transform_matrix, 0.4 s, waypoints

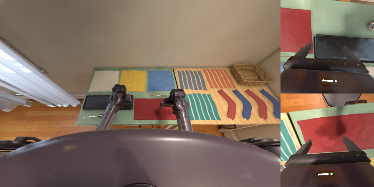R 386 -218 877, 0 0 -100, 0 100 0, 110. L 424 127 866, 0 0 -100, 0 100 0, 110. Base. Head 0 60. Camera 120 0 1566, 49 0 -87, 0 -100 0
right matrix: -1.000 0.000 -0.002 0.386 0.000 1.000 0.001 -0.218 0.002 0.001 -1.000 0.877; gripper: 0.110
left matrix: -1.000 0.000 -0.002 0.424 0.000 1.000 0.000 0.127 0.002 0.001 -1.000 0.866; gripper: 0.110
base: 0.000 0.000 0.000
head: 0.001 1.051

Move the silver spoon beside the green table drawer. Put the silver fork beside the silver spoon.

right matrix: -0.998 -0.066 -0.004 0.396 -0.066 0.998 0.001 -0.215 0.004 0.001 -1.000 0.876; gripper: 0.101
left matrix: -0.998 0.067 -0.003 0.420 0.067 0.998 0.001 0.143 0.004 0.001 -1.000 0.865; gripper: 0.099
head: 0.001 1.049
